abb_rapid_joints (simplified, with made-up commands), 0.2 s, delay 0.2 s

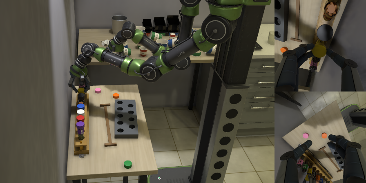R joints 8 -6 130 -12 -86 -165, 446 -297 1072, 0 0 -100, -90 44 0, 43, tips 0 -31 146, 12 30 146, -12 30 146. L joints -33 39 60 -26 -71 -134, 651 -103 1029, -4 0 -100, 98 17 -4, 28, tips 0 22 144, 12 -23 146, -12 -22 146. Torso joints 771. Base. Camera 591 1386 1984, -14 -83 -54, -99 13 4
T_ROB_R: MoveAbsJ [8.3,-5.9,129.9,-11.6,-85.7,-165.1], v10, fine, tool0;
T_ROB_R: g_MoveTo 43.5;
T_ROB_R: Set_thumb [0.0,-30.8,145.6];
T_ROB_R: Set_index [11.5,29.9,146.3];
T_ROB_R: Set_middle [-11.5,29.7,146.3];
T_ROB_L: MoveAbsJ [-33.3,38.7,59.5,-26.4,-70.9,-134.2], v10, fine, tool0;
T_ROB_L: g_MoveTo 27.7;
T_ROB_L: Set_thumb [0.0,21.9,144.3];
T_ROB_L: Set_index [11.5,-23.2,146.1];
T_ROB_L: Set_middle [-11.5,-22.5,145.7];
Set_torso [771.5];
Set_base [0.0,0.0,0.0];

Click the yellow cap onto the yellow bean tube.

T_ROB_R: g_MoveTo 43.6;
T_ROB_R: Set_thumb [0.0,-31.2,145.4];
T_ROB_R: Set_index [11.5,30.0,146.2];
T_ROB_R: Set_middle [-11.5,29.8,146.3];
T_ROB_L: MoveAbsJ [-33.3,38.5,59.4,-26.4,-70.6,-134.1], v10, fine, tool0;
T_ROB_L: g_MoveTo 11.9;
T_ROB_L: Set_thumb [0.0,-9.5,128.3];
T_ROB_L: Set_index [11.5,5.8,133.6];
T_ROB_L: Set_middle [-11.5,4.6,134.2];
